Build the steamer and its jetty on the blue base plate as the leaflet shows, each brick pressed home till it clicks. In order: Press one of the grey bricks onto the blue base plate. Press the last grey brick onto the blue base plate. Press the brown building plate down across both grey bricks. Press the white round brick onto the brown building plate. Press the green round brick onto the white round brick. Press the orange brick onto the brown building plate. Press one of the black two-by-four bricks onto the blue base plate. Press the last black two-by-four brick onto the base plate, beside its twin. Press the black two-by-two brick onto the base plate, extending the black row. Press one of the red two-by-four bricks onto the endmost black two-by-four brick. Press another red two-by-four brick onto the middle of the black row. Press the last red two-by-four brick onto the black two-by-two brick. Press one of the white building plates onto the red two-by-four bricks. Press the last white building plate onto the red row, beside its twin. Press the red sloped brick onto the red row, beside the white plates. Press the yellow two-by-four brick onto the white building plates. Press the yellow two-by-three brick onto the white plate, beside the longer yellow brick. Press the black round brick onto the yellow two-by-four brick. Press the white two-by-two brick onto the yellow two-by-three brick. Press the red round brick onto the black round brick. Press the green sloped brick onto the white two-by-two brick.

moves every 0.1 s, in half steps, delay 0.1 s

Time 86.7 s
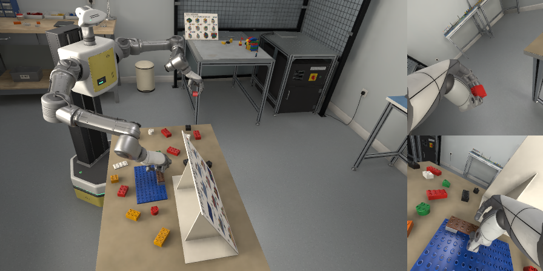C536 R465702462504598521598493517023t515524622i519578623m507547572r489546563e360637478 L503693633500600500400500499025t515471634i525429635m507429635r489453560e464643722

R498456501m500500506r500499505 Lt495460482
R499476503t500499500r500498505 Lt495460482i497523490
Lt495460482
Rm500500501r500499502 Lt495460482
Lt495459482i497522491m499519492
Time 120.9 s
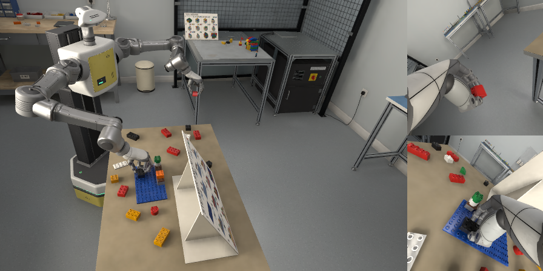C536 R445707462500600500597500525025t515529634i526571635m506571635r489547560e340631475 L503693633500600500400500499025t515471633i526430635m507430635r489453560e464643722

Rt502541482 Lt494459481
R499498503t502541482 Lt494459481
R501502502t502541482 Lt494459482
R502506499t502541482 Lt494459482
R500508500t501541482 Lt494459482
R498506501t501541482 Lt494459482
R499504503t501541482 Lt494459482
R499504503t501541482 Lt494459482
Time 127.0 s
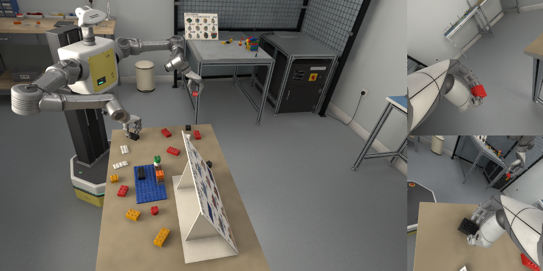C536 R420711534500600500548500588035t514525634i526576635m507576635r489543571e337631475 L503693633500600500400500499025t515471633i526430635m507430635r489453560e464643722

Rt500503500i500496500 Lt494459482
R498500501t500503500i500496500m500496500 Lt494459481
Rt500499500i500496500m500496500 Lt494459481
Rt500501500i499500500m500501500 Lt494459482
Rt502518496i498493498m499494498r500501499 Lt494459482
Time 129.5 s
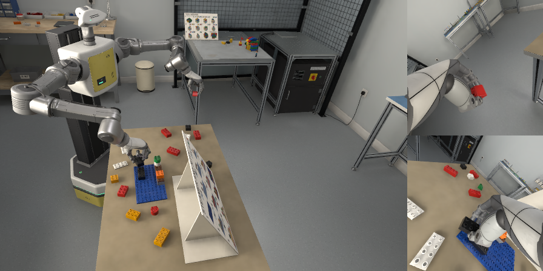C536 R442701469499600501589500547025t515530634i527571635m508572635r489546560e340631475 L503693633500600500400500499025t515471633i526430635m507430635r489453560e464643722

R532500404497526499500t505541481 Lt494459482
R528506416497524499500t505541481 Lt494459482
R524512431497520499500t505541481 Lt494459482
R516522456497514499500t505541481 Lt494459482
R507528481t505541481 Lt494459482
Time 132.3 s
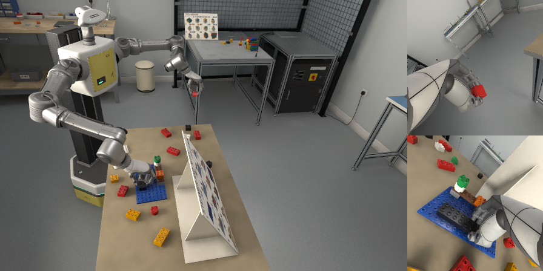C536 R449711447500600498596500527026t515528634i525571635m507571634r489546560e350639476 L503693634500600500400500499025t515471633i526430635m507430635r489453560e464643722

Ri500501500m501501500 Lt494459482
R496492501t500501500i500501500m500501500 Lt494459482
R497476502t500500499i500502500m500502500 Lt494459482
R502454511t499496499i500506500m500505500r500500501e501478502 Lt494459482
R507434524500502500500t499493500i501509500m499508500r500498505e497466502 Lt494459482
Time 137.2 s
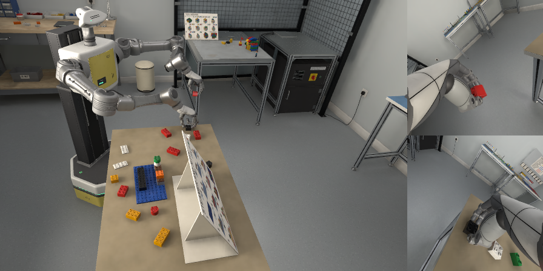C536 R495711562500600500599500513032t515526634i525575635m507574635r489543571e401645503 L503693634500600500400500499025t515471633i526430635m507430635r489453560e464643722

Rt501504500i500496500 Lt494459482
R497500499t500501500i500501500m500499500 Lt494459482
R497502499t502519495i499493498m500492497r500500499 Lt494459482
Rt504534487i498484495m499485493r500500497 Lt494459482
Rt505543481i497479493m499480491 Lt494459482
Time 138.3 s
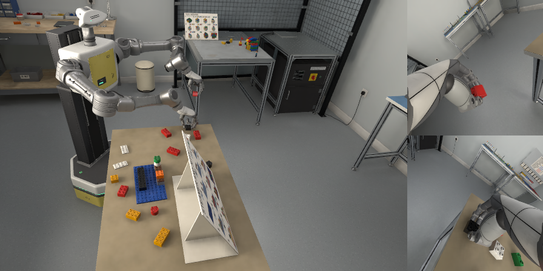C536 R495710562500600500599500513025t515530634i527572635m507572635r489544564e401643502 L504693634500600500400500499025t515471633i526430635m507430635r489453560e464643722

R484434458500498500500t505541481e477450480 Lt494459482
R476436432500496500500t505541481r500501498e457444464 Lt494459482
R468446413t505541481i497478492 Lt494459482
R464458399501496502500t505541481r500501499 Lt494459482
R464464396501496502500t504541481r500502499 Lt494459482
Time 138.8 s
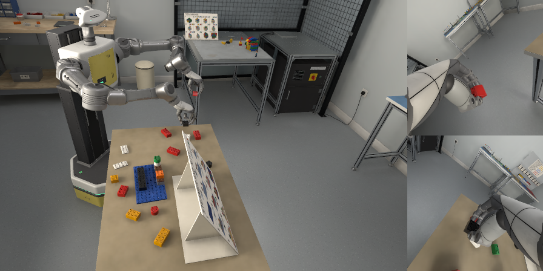C536 R490695547500600500599500515025t515530634i525572635m506571635r489545561e389631492 L503693634500600500400500499025t515471633i526430635m507430635r489453560e464643723

R463472395500496500500t504541481 Lt494459482
R462478393498496501500t504541481 Lt494459482
R462482393t504541481e441478472 Lt494459482
R462484393500498500500t504541481e443482476 Lt494459482
R462488393500496500500t504541481e448486480 Lt494459482
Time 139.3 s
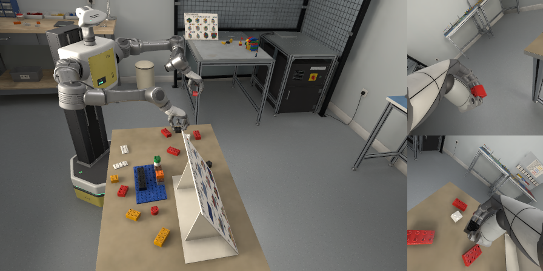C536 R481689519500600499598500518025t515530634i525572635m506571635r489547560e371626483 L503693633500600500400500499025t515471633i526430635m507430635r489453560e464643723

R461492391t504541481 Lt494459482
R462494393500496500500t504541481 Lt494459482
R463496395t504541481 Lt494459482
R463500395499496503500t504541481 Lt494459482
R462502393499496503500t504541481 Lt494459482
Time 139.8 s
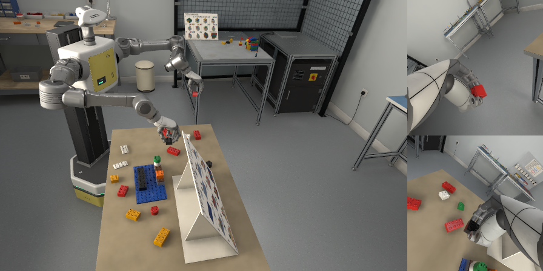C536 R472688491500600500598500521025t515530634i525572635m506571635r489547560e359625479 L503693633500600500400500499025t515471633i526430635m507430635r489453560e464643723

R462504393500496500500t503541481e479506494 Lt494459482
R462506393t503541481 Lt494459482
R463508395498496501500t503541481 Lt494459482
R462514396t503541481 Lt494459482
R464520396498496501500t503541481 Lt494459482
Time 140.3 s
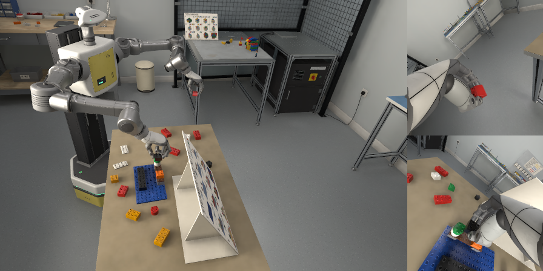C536 R462690464500600500597500525025t515530634i525572635m506571635r489547560e354629478 L503693633500600500400500499025t515471633i526430635m507430635r489453560e464643722

R464524399t503541481 Lt494459482
R464530404500496500500t503541481e532532505 Lt494459482
R468536413t503540481 Lt494459482
R476542432497498499500t503540481 Lt494459482
R483546453497498499500t503540481 Lt494459482
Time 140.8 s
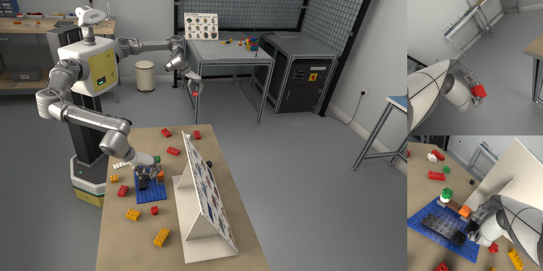C536 R454698439500600501596500528025t515531634i525572635m506571635r489547560e360637478 L503693633500600500400500499025t515471633i526430635m507430635r489453560e464643722

R488542475t502540481 Lt494459482
R493534490t502540482 Lt494459482
R497518499498500501500t502540482 Lt494459482
Rt502540481 Lt494459482
Rt502540481 Lt494459482
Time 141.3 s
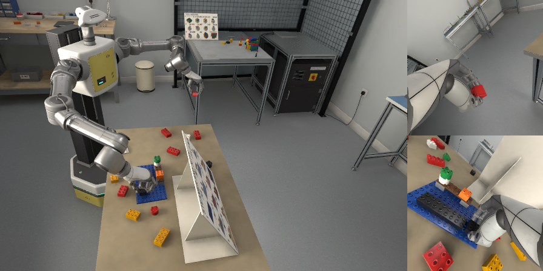C536 R452707433500600500596500529025t515530634i525572635m506571635r489547560e364642479 L503693633500600500400500499025t515471633i526430635m507430635r489453560e464643722

Rt502540481 Lt494459482
Rt502540482 Lt494459482
Rt502540482i498478492 Lt494459482
R499496506t502540482 Lt494459482
R500496507t502540482 Lt494459482
Rt502540482 Lt494459482
Rt502540482 Lt494459482
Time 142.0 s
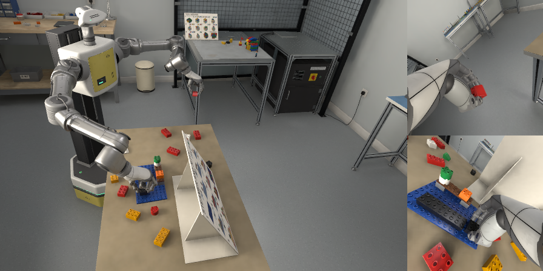C536 R452707434500600500596500529025t515530634i525572635m506571635r489547560e363642479 L503693633500600500400500499025t515471633i526430635m507430635r489453560e464643722

R498496504t501540482 Lt494459482
Rt501540482 Lt494459482
R496500505t501540482 Lt494459482
R497504509t501540482 Lt494459482
R497506509t501540482 Lt494459482
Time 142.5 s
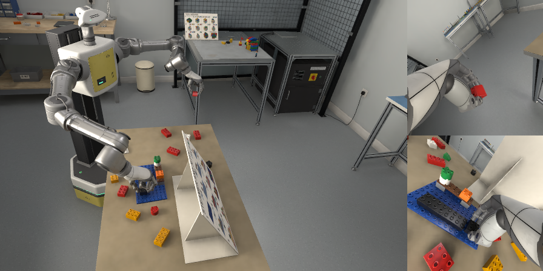C536 R452708434500600500596500529025t515530634i525572635m506571635r489547560e363642479 L503693633500600500400500499025t515471633i526430635m507430635r489453560e464643722

R497506507t501540482 Lt494459482
R498504504t501540482 Lt494459482
R498504504t501540482 Lt494459482
R498504504t501540482 Lt494459482
R498508504t501540482 Lt494459482
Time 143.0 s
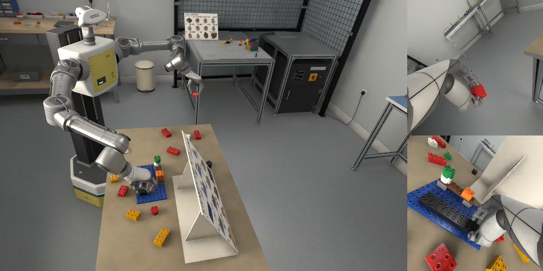C536 R452709435500600500596500529025t515530634i525572635m506571635r489547560e362643479 L503693633500600500400500499025t515471633i526430635m507430635r489453560e464643722

R497512502t501540482 Lt494459482
R497518502t501540482 Lt494459482
R498518501t501540482 Lt494459482
R499514503t501540482 Lt494459482
Rt501540482i498479493 Lt494459482
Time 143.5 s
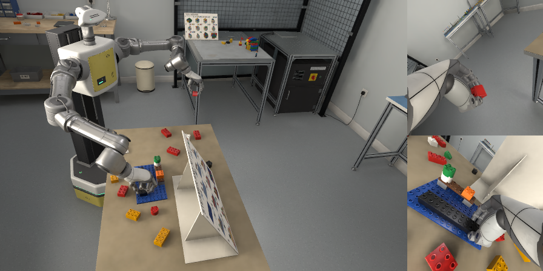C536 R452710435500600499596500528025t515530634i525571635m506571634r489547560e363644479 L503693634500600500400500499025t515471633i526430635m507430635r489453560e464643722

R497514502t501541482m499479491 Lt494459482
Rt500539484i498480494m499480492 Lt494459482
R497508502t499520494i499490497m500490496 Lt494459482
R497502502t500499500i499500500m501500500 Lt494459482
R497500502 Lt494459482
Ri499501500m500501500 Lt494459482
R497490502t500501500i500501500 Lt494459482
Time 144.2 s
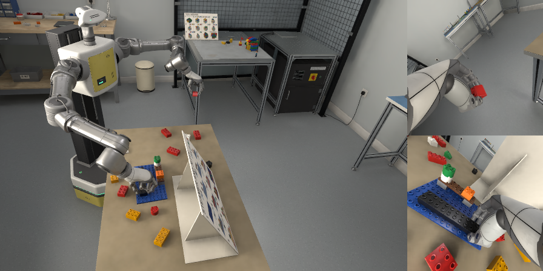C536 R452710435500600500596500529029t515527634i525573635m507573635r489547560e362644479 L503693633500600500400500499025t515471633i526430635m507430635r489453560e464643722

R498474504t500499500i500501500m499501500e508486502 Lt494459482
R499454513500498500500t499495500i500505500m499505500r500499501e500474500 Lt494459482
R500438529500494500500t499492500i500508500m500508500r500498505e491466497 Lt494459482
R504434553500492500500t499494500i500506500m500506500r500497507 Lt494459482
R507440582500492500500t500498500i500502500r500497507 Lt494459482
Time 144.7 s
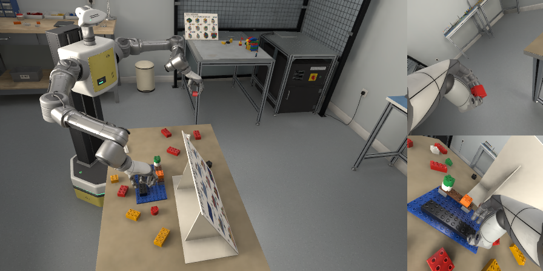C536 R453700440500600500595500532043t514521634i525581635m506580635r489545565e358636478 L503693633500600500400500499025t515471633i526430635m507430635r489453560e464642722

R509452603500490500500r500499506 Lt494459482
R510464611500490500500e473470496 Lt494459482
R512474615503490501500e486474500 Lt494459482
R513480616503490501500r500500501e494478502 Lt494459482
R513484616502490499500 Lt494459482
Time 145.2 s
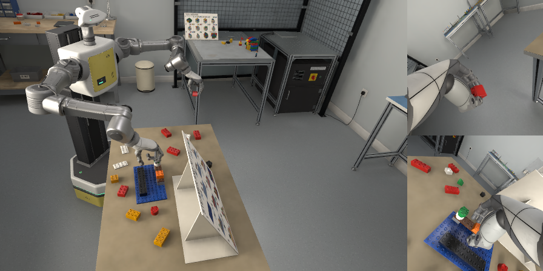C536 R456691467499600499592501539043t514521634i525580635m506580635r489544571e350628477 L503693633500600500400500499025t515471633i526430635m507430635r489453560e464643722

R512488619502488499500 Lt494459482
R511490618502488499500 Lt494459482
R511496618502490499500 Lt494459482
R511500618502490499500e525496505 Lt494459482
R511502618502490499500e533496507 Lt494459482
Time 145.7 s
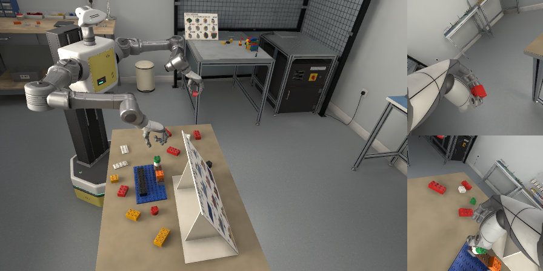C536 R459690497500600499588500548043t514521634i525580635m506580635r489544571e351626477 L503693633500600500400500499025t515471633i526430635m507430635r489453560e464643722

R511506618500490500500e539500508 Lt494459482
R510510616500490500500e544508509 Lt494459482
R512516615502488499500e548510511 Lt494459482
R510522611502490499500 Lt494459482
R509526600500490500500 Lt494459482
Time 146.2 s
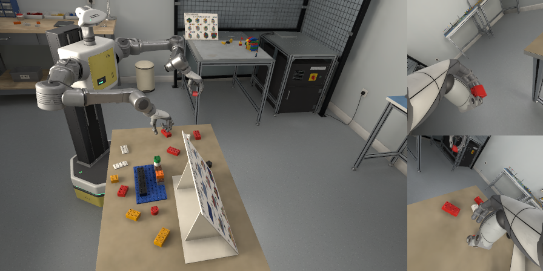C536 R462693526500600499583500556043t514521634i525580635m506580635r489544571e361626480 L503693633500600500400500499025t515471633i526430635m507430635r489453560e464643722

R507530587500492500500 Lt494459482
R505536564502492499500 Lt494459482
R502540542502494499500 Lt494459482
R500530522502496499500 Lt494459482
Lt494459482
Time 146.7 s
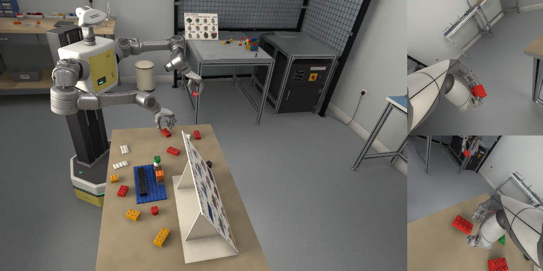C536 R464702541500600499580501560043t514521634i525580635m506580635r489544571e370633482 L503693633500600500400500499025t515471633i526430635m507430635r489453560e464643722

Lt494459482
Lt494459482
Lt494459482
Lt494459482
R497500499 Lt494459482
R498500497 Lt494459482
R499500498 Lt494459482
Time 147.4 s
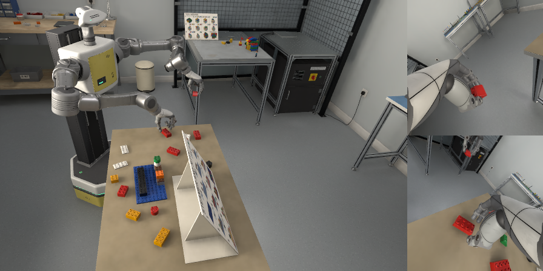C536 R464703541500600500579500561043t514521634i525580635m506580635r489544571e370633482 L503693634500600500400500499025t515471633i526430635m507430635r489453560e464643722

Lt494459482
Lt494459482
Lt494459482
R499500503 Lt494459482
R503508512 Lt494459482
R508516519 Lt494459482
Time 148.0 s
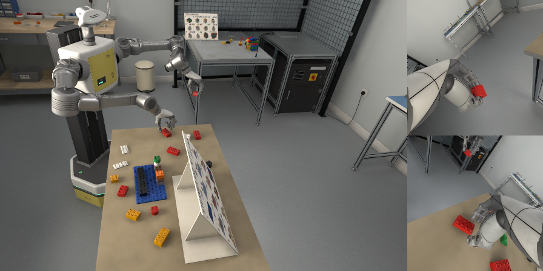C536 R464703542500600500580500561043t514521634i525580635m506580635r489544571e371634482 L503693633500600500400500499025t515471633i526430635m507430635r489453560e464643722

R508522519 Lt494459482
R504524514t500502500i500499500m501499500 Lt494459482
R501524509t501505500i500496500m501496500 Lt494459482
R498524504e511512505 Lt494459482
R497520499t501504500i500496500m500496500 Lt494459482
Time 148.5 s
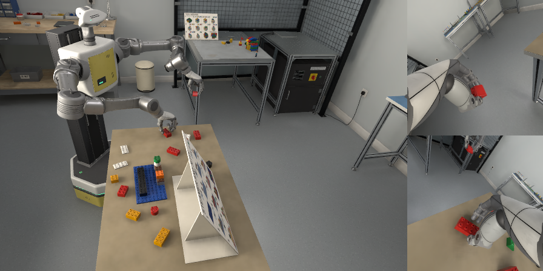C536 R466710545500600500579500561036t514525634i525577635m507577635r489544571e374638483 L503693633500600500400500499025t515471633i526430635m507430635r489453560e464643722

R497512499t500503500i500496500m500496500 Lt494459482
Rt500503500i500496500m500496500 Lt494459482
R498502501t500503500i500496500m500496500 Lt494459482
Rt500499500i500496500m500496500 Lt494459482
R498502501t501508498i500497499m499497499 Lt494459482
Rt502526492i499489497m499490496r500500497 Lt494459482
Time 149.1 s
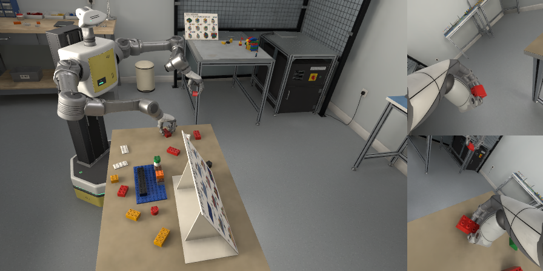C536 R466712545500600500579500561029t515526634i525572635m507572635r489544571e374639483 L503693634500600500400500499025t515471633i526430635m507430635r489453560e464643722

Rt505541483i498483494m499483492 Lt494459482
Rt505542481i497480493m499481491r500500497 Lt494459482
Rt505542481i497479492m499480491r500500497 Lt494459482
R498496501t505541482r500500497 Lt494459482
R497482499t505541481r500500497 Lt494459482
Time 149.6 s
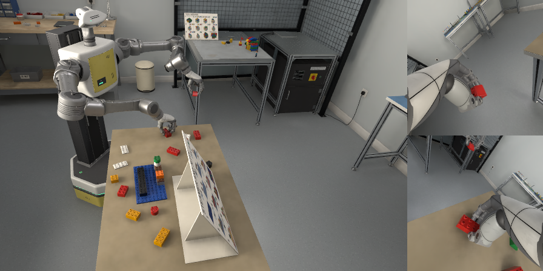C536 R466712545500600500579500561025t515530633i525572635m506571635r489544567e374639483 L503693634500600500400500499025t515471633i526430635m507430635r489453560e464643722

R498464497500502500500t505541481r500501497 Lt494459482
R494446484500506500500t505541481r500501497 Lt494459482
R489436466500508500500t504541481r500501497 Lt494459482
R481438443500512500500t504541481r500501498 Lt494459482
R475444420500512500500t504541481r500501498 Lt494459482
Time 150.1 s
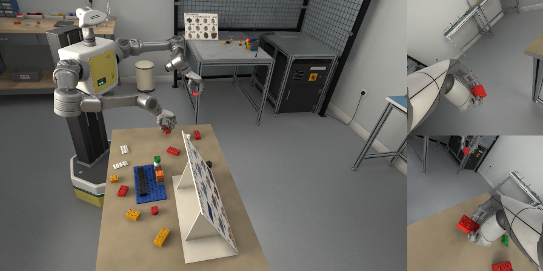C536 R465701540500600500582500557025t515530633i525572635m506571635r489545562e368631481 L503693634500600500400500499025t515471633i526430635m507430635r489453560e464643722

R474456407500512500500t504541481r500501499 Lt494459482
R472466401500512500500t504541481r500501499e443474487 Lt494459482
R471476399499514503500t504541481e447480490 Lt494459482
R470482397499514503500t504541481e451484492 Lt494459482
R472488396498512501500t504541481e455488494 Lt494459482
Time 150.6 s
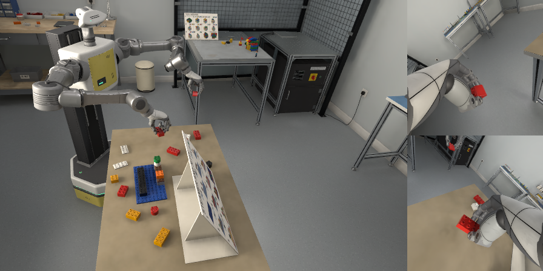C536 R458692515500600500588500547025t515530633i525572635m506571635r489546560e352625478 L503693633500600500400500499025t515471633i526430635m507430635r489453560e464643722

R470492397500512500500t504541481 Lt494459482
R470494397500512500500t504541481 Lt494459482
R470500397500514500500t504541481 Lt494459482
R473506398498512501500t503541481 Lt494459482
R471512399498512501500t503541481 Lt494459482
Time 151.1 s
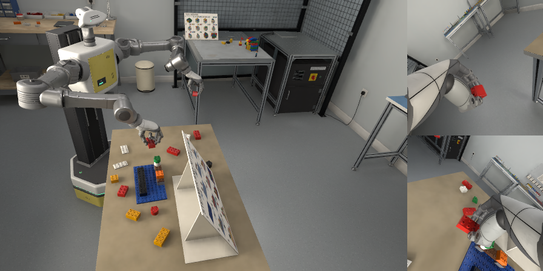C536 R451691488500600501593500537025t515530633i525572635m506571635r489546560e341625476 L503693633500600500400500499025t515471633i526430635m507430635r489453560e464643722

R473516405498512501500t503541481 Lt494459482
R475522413498512501500t503541481e494506499 Lt494459482
R480530431500510500500t503541481 Lt494459482
R484534448499508498500t503541482 Lt494459482
R490536471498506501500t503541482 Lt494459482
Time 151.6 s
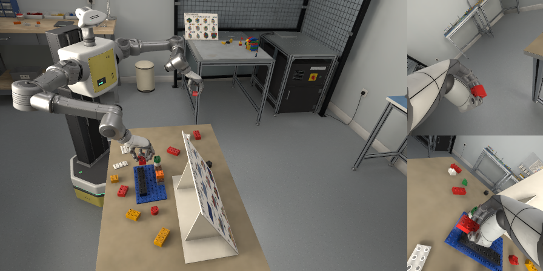C536 R445697466500600501596500528025t515530633i525572635m506571635r489546560e338627476 L503693633500600500400500499025t515471633i526430635m507430635r489453560e464643722

R495528489498504501500t503541481 Lt494459482
R498516501t503541481 Lt494459482
Rt503541481 Lt494459482
Rt503541482 Lt494459482
Rt503541482 Lt494459482
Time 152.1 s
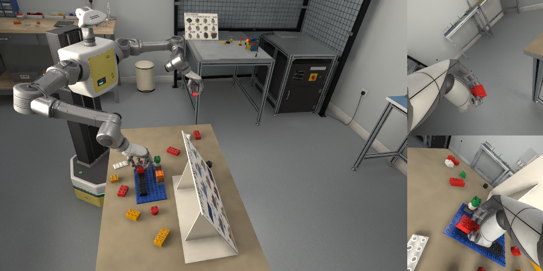C536 R444703464499600500597500526025t515530633i525571635m506571635r489546560e338629476 L503693633500600500400500499025t515471633i526430635m507430635r489453560e464643722

Rt502541482 Lt494459482
Rt502541481 Lt494459482
Rt502541482 Lt494459482
R499496503t502541482 Lt494459482
Rt502541482 Lt494459482
Rt502541482 Lt494459482
Rt502541482 Lt494459482
Rt502541482 Lt494459482
R499500503499498498500t502541482 Lt494459482
R499504503501496497500t502541482 Lt494459482
R498508504t502541482 Lt494459482
R498506501t502541482 Lt494459482
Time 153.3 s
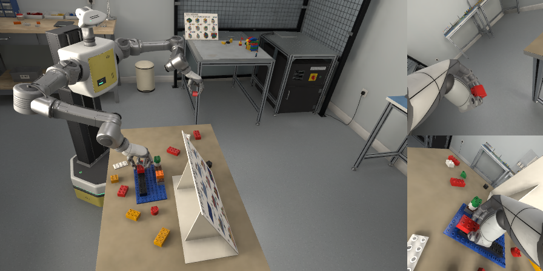C536 R444704464500600501596499527025t515530634i525571635m506571635r489546560e339629476 L503693633500600500400500499025t515471633i526430635m507430635r489453560e464643722

R499504503t501541482 Lt494459482
R499502503t501541482 Lt494459482
R498504504t501541482 Lt494459482
R498510501t501541482 Lt494459482
R498516501t501541482 Lt494459482
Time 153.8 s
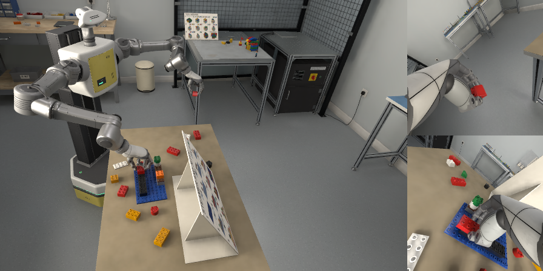C536 R444705464501600501596499527025t515530634i525571635m506571634r489546560e339630475 L503693633500600500400500499025t515471633i526430635m507430635r489453560e464643722

R498522501t501541482i498479493 Lt494459482
R498524501t501541482 Lt494459482
Rt501541482 Lt494459482
Rt505541481 Lt494459482
Rt505541481 Lt494459482
Rt505540483i497480493m499481492 Lt494459482
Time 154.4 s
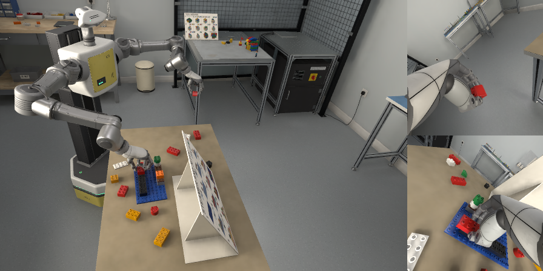C536 R444706464501600500596499527025t515530633i526571635m507571634r489546560e339631475 L503693634500600500400500499025t515471633i526430635m507430635r489453560e464643722

R497512502t502520494i499490497m500491497 Lt494459482
R497504502t500499500i501500500m500499500 Lt494459482
R497502502i500501500m500501500 Lt494459482
Lt494459482
R497490502t500501500i499501500m500501500 Lt494459482
R498470504t500499500i500501500m500501500 Lt494459482
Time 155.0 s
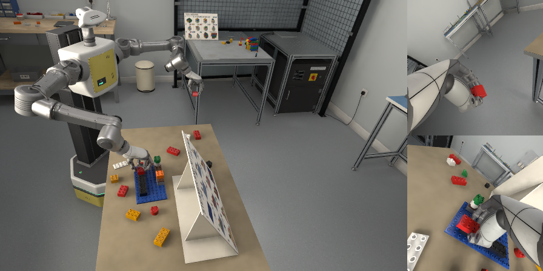C536 R444706464500600501596499527030t515527634i526573635m507573635r489546560e339630475 L503693633500600500400500499025t515471633i526430635m507430635r489453560e464643722

R500450507500498500500t499495500i500505500m500505500r500499501 Lt494459482
R498438516500496500500t499493500i500507500m500507500r500498505 Lt494459482
R507442543500486500500t499495500r500499506e509478503 Lt494459482
R515458579498474501500i500502500r500499506e519482504 Lt494459482
R528474604498466501500r500499506 Lt494459482
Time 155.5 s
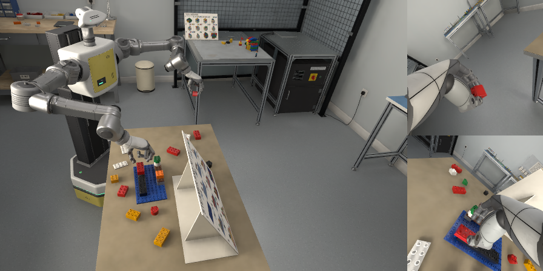C536 R446694472501600500593499537043t514521634i526580635m507580635r489545566e338625476 L503693633500600500400500499025t515471633i526430635m507430635r489453560e464643722

R536486611500464500500r500499505 Lt494459482
R546492609500464500500 Lt494459482
R551496605500464500500e578514508 Lt494459482
R558502601501464502500e587514514 Lt494459482
R562508596503464501500 Lt494459482
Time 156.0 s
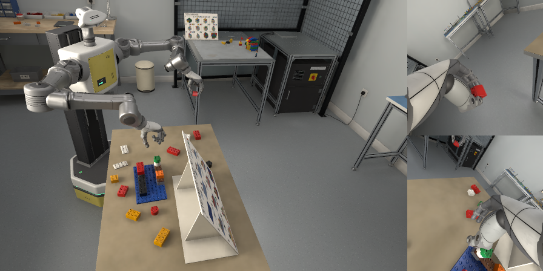C536 R458692499500600500577500564043t514521634i526580635m507580635r489544571e354627478 L503693633500600500400500499025t515471633i526430635m507430635r489453560e464643722

R569516586502464499500 Lt494459482
R576524574500464500500 Lt494459482
R572532543500466500500 Lt494459482
R560536503499470498500 Lt494459482
R536534471499476498500 Lt494459482
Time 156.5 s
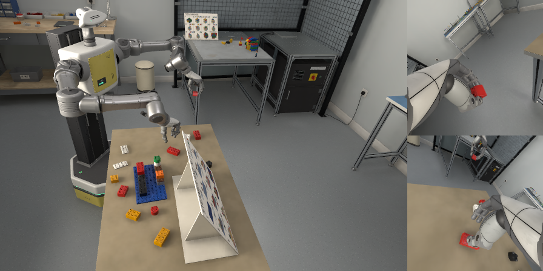C536 R476699513500600500554500584043t514521634i526580635m507581635r489544571e378638486 L504693634500600500400500499025t515471633i526430635m507430635r489453560e464643722

R515524458499482498500 Lt494459482
R502512467500488500500e528512517 Lt494459482
R497504485 Lt494459482
Lt494459482
Lt494459482
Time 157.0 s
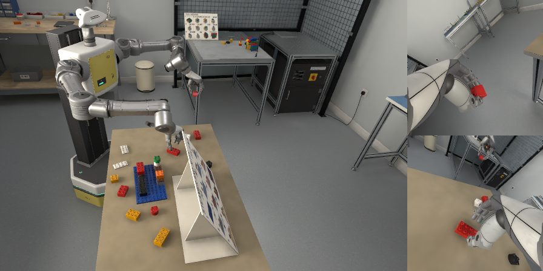C536 R478703506500600500545500589043t514521634i526580635m507581635r489544571e384641489 L503693633500600500400500499025t515471633i526430635m507430635r489453560e464643723

R497498499499500498500 Lt494459482
Lt494459482
R498500501 Lt494459482
R499506503 Lt494459482
R499516506 Lt494459482
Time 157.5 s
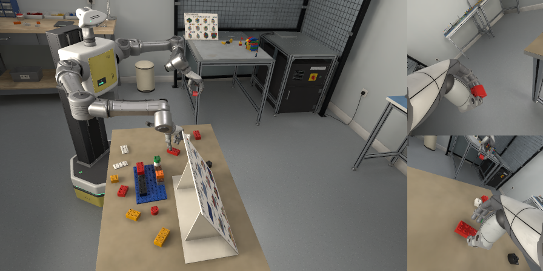C536 R478703506500600500545500589043t514521634i526580635m507581635r489544571e384641488 L503693633500600500400500499025t515471633i526430635m507430635r489453560e464643723

R498522504 Lt494459482
R498524501500502500500t500502500i500499500m500499500 Lt494459482
R498522501t501504500i500496500m500496500 Lt494459482
R498522501t501504500 Lt494459482
R498518501t501504500i500496500m500496500 Lt494459482
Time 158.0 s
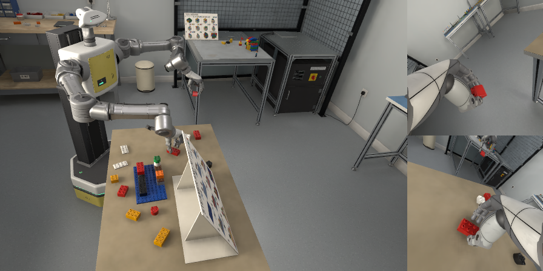C536 R478710507500600500546500589037t514524634i526577635m507577635r489544571e384644489 L503693633500600500400500499025t515471633i526430635m507430635r489453560e464643723

R498514501i500496500m500496500 Lt494459482
Rt500503500i500496500m500496500 Lt494459482
Rt500503500i500496500m500496500 Lt494459482
R498498501t500503500i500496500m500496500 Lt494459482
R498500501t500499500i500501500m500501500 Lt494459482
Rt501517496i499493498m500494498r500500499 Lt494459482
Rt503533488i498485495m499486494r500500497 Lt494459482
